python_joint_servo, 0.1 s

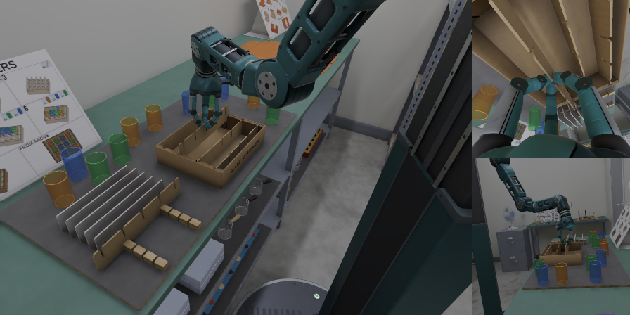R joints 50 21 76 -16 -72 -142, 365 -346 99, 2 19 -98, -9 98 19, 0, tips 0 -7 151, 9 5 152, -6 3 152. Torso joints 812. Base. Camera 259 427 569, 1 -79 -61, -100 -5 5
arm.servo_j([0.864, 0.371, 1.323, -0.272, -1.256, -2.485])
arm.gripper.move(0.000)
arm.move_thumb(0.000, -0.007, 0.151)
arm.move_index(0.009, 0.005, 0.152)
arm.move_middle(-0.006, 0.003, 0.152)
torso.move(0.812)
base.move(0.000, 0.000, 0.000)

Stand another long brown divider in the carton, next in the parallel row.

arm.servo_j([0.865, 0.374, 1.241, -0.281, -1.178, -2.461])
arm.gripper.move(0.001)
arm.move_thumb(0.000, 0.005, 0.145)
arm.move_index(-0.008, -0.005, 0.141)
arm.move_middle(0.011, -0.006, 0.141)
